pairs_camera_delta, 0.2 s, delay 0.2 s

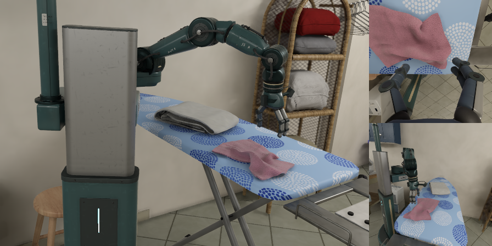R 272 16 1185, 4 92 40, 58 30 -76, 78, tips 0 -47 123, 10 46 123, -10 46 123. Camera 1385, 6 -96 -29

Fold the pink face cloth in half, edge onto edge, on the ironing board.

position x=+2 y=-61 z=+66 rotation rx=+2.8 ry=+2.1 rz=-6.7 grip=+1 thumb thumb_x=+0 thumb_y=+0 thumb_z=+0 index index_x=+0 index_y=+1 index_z=+0 middle middle_x=+0 middle_y=+0 middle_z=+0
